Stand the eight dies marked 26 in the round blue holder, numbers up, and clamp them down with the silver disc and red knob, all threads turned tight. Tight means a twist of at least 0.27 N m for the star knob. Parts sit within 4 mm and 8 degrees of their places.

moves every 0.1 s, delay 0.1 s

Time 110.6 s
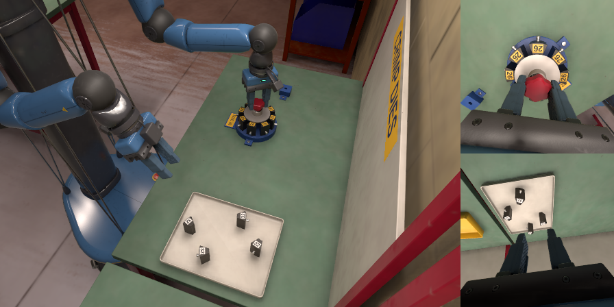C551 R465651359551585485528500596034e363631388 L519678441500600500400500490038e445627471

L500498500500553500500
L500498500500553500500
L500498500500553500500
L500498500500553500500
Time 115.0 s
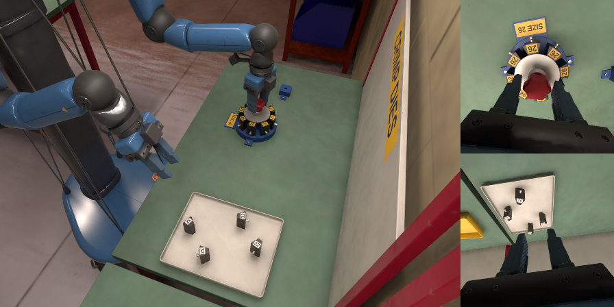C551 R464651359551585485528500596034e363631388 L519678441500600500547500588050e446627471

L500500500500447499500
L499499500500447500500
L500499500499447500500
L500500500500447500500
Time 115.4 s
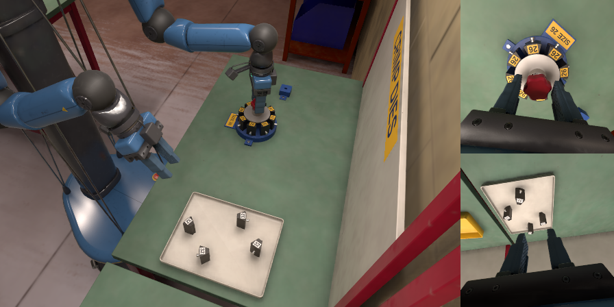C551 R464651359551585485528500596034e363631388 L519677441500600500469500595050e445627471

L500500500500447500500
L500500500500447500500
L500500500500447500500
L500500500500447500500
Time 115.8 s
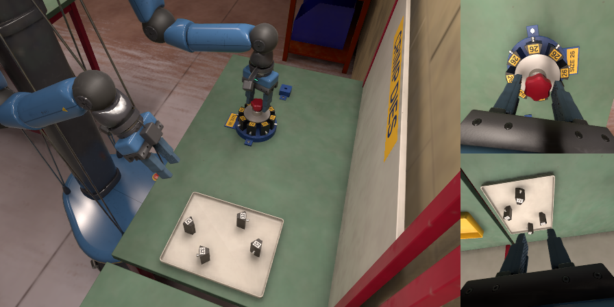C551 R464651359551585485528500596034e363631388 L519678441500600500410499544050e446627471

L500499500500447499500
L500499500500446499500
L499500500500450500500
L499500500500469500500
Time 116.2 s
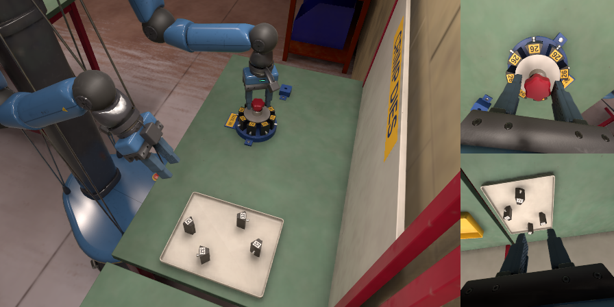C551 R464651359551585485528500596034e363631388 L519678441500600500406500467050e445627471

hold
hold
L500500500500500500460
L500500501500500500460
L500500501500500500460
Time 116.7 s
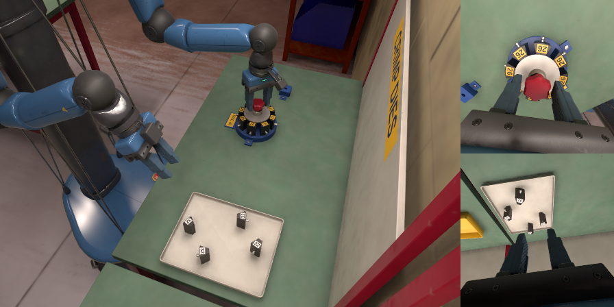C551 R464651359551585485528500596034e363631388 L519678441500600500409500458050e445627471

L500499500
L500499500500500500460
hold
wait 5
L500499500500523500500
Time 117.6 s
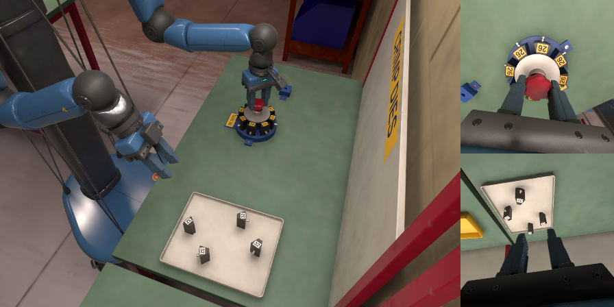C551 R464651359551585485528500596034e363631388 L519678441500600500409500458038e445627471

L500499500500545500500
L500499500500552500500
L500499500500553500500
L500499500500553500500
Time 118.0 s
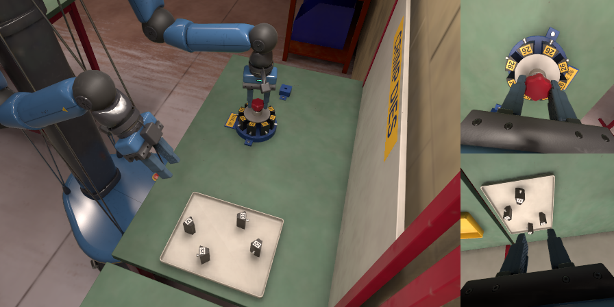C551 R465651359551585485528500596034e363631388 L519678441500600500405500530038e445627471

L500499500500553500500
L500499500500553500500
L500499500500553500500
L500499500500553500500
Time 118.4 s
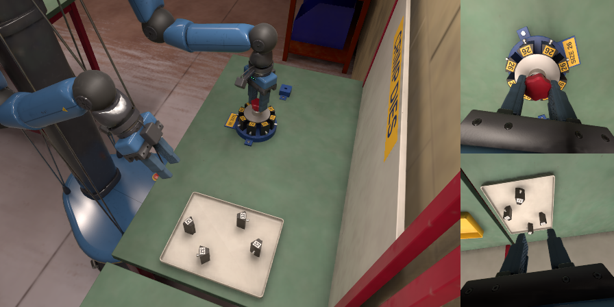C551 R465651359551585485528500596034e363631388 L519678441500600500455500589038e445627471

L500499500500553500500
L500499500500553500500
L500499500500553500500
L500499500500553500500
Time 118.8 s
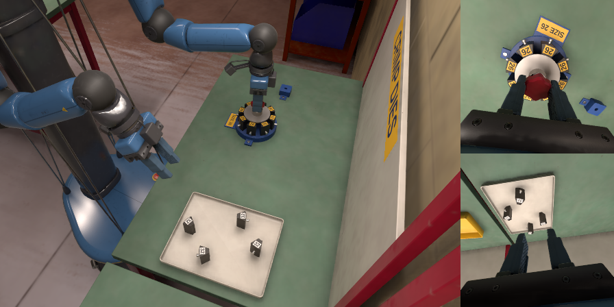C551 R464651359551585485528500596034e363631388 L519678441500600500533500594038e445627471

L500499500501554500500
L500499500501554500500
L500499500501553500500
L500499500501553500500
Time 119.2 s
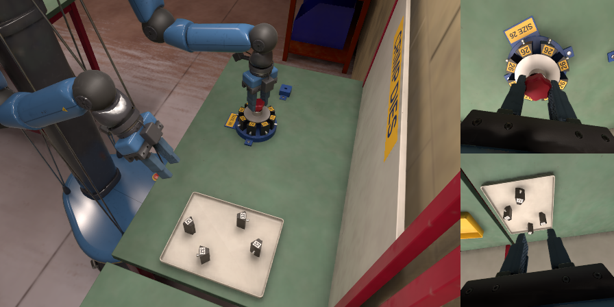C551 R464651359551585485528500596034e363631388 L519678441500600500591500541038e445627471

L500499500501553500500
L500499501501553500500
L500499501500553500500
L500499500500553500500
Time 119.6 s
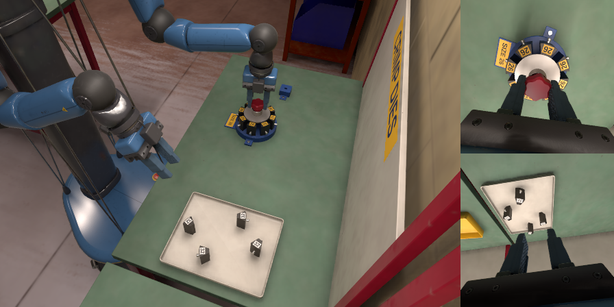C551 R464651359551585485528500596034e363631388 L519678441500600500593500463038e445627471

L501499500500553500500
L501499500500553500500
L501499500500553500500
L501498500500553500500
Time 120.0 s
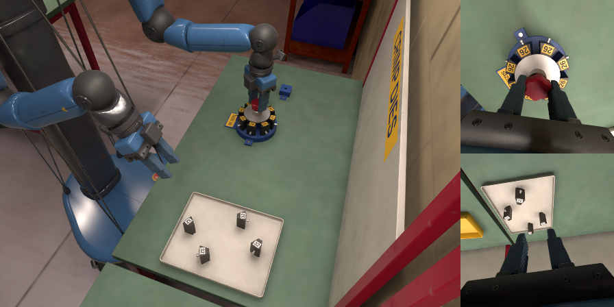C551 R464651359551585485528500596034e363631388 L519678441500600500537500407038e445627471

L501498500500550500512
L501498500500531500500
L501498500500511500500
hold
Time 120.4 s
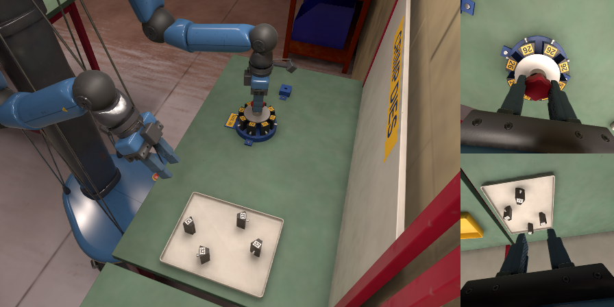C551 R464651359551585485528500596034e363631388 L519678441500600500490500401047e445627471

hold
hold
L499500500500496500500
L499500500500477500500
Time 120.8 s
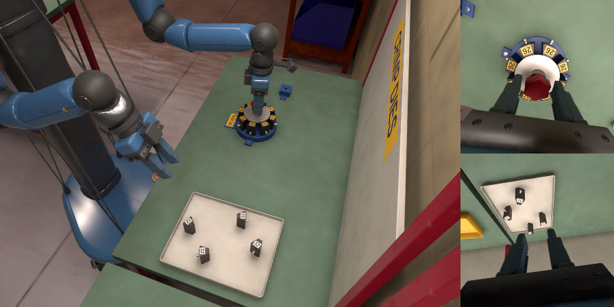C551 R465651359551585485528500596034e363631388 L519678441500600500492500400050e446627471

L500500500500457500500
L500500500500449500500
L500500500500447500500
L500500500500447500500
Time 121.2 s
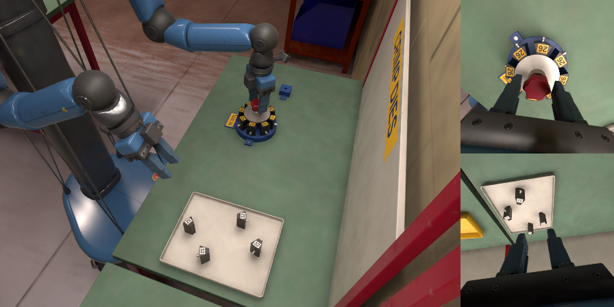C551 R464651359551585485528500596034e363631388 L519678441500600500567500426050e445627471

L500500500500447500500
L499500500500447500500
L499500500500447500500
L500499500500447500500
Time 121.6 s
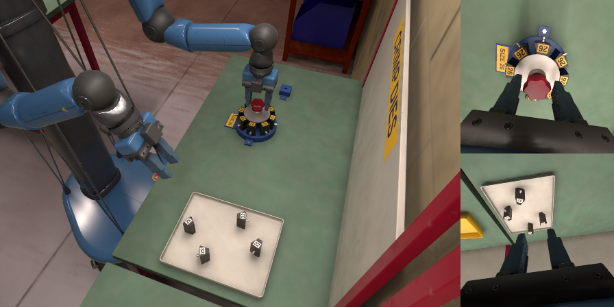C551 R464651359551585485528500596034e363631388 L519678441500600500599500487050e445627471

L500499500500447500500
L500500500500446500500
L500500500500447500500
L500500501500447500500
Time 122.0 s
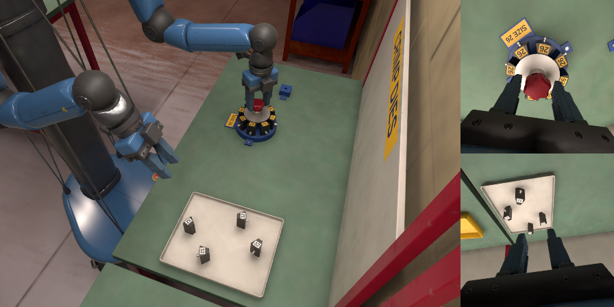C551 R464651359551585485528500596034e363631388 L519678441500600500578500563050e445627471

L500499500500447500500
L500500500500447500500
L500500500500447500500
L500500500500447500500
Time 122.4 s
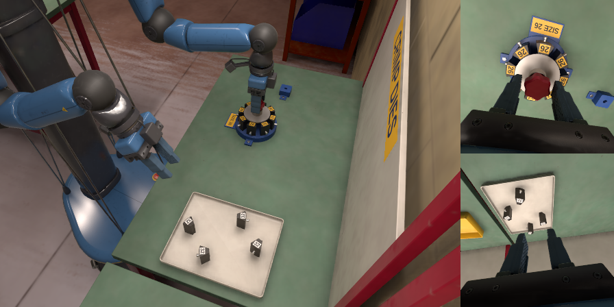C551 R464651359551585485528500596034e363631388 L519678441500600500499500600050e445627471

L500499500500447500500
L500499500500447500500
L500499500500447500500
L500500500500446500500
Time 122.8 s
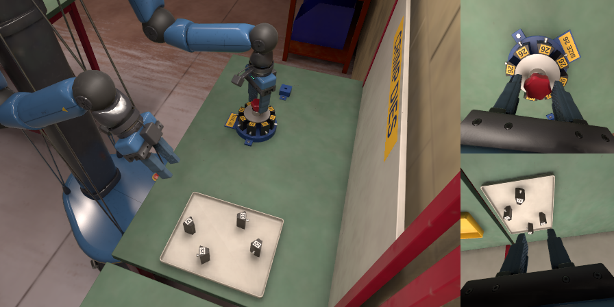C551 R464651359551585485528500596034e363631388 L519678441500600501435499576050e445627471

L500500500500446500500
L500500500500447499500
L500500500500447499500
L499500500500447500500
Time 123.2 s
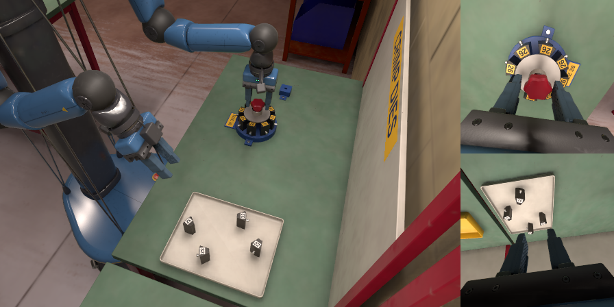C551 R464651359551585485528500596034e363631388 L519678441500600501400500505050e445627471

L500499500500451500500
L500499500500469500500
hold
hold
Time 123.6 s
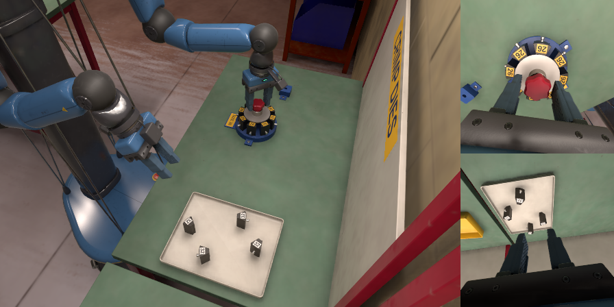C551 R464651359551585485528500596034e363631388 L519678441500600501409500458050e446627471

L500500501500500500460
L500500500500500500460
L500500500500500500460
hold
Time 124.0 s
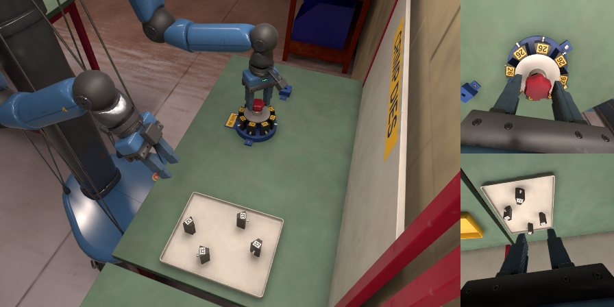C551 R464651359551585485528500596034e363631388 L519678441499600500409500458038e446627471

L500500500500500499461
hold
hold
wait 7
L500501501500523500500
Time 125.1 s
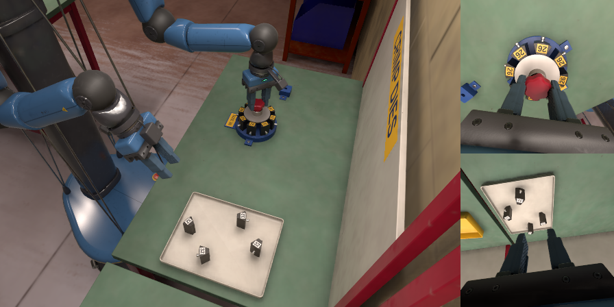C551 R464651359551585485528500596034e363631388 L519678441500600500409500458038e445627471

L500501501500545500500
L500501501500552500500
L500500500500553500500
L500500500500553500500
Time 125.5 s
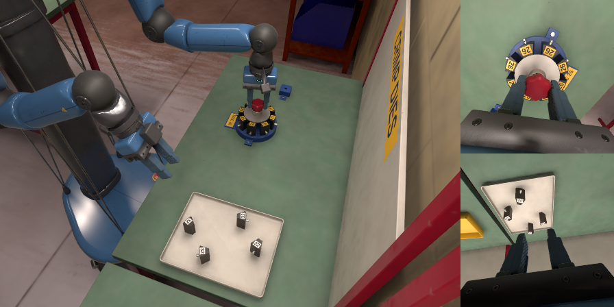C551 R464651359551585485528500596034e363631388 L519678441500600501405500530038e445627471

L500500500500553500500
L500500501500553500500
L500500501500554500500
L500500500500553500500
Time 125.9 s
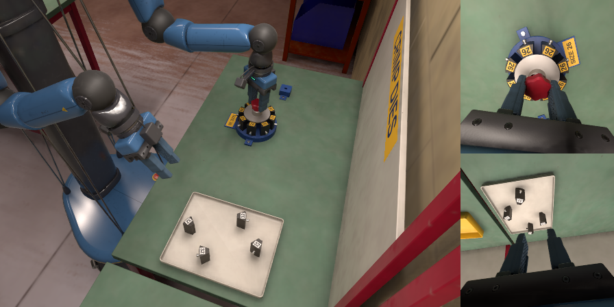C551 R464651359551585485528500596034e363631388 L519678441500600500465500594038e445627471

L501500500500553500500
L501500500500553500500
L501500500500553501500
L501500500500553501500
